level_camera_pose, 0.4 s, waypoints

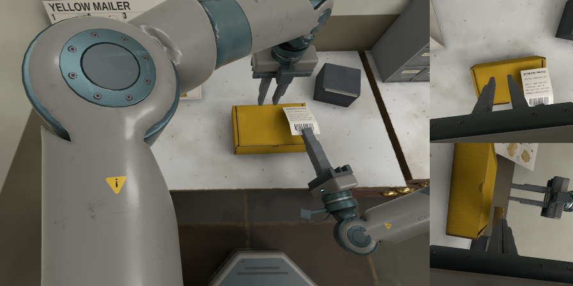R 240 514 240, -21 5 98, -1 -100 5, 0. L 142 494 336, 0 100 0, 100 0 4, 30. Base. Camera 636, -1 92 38, 100 1 0
R560629310479505598499400505000 L535624334500600500600500504030 B500500500

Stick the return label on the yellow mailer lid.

R547630310479505598499400505000 L546628333500600500600500504030
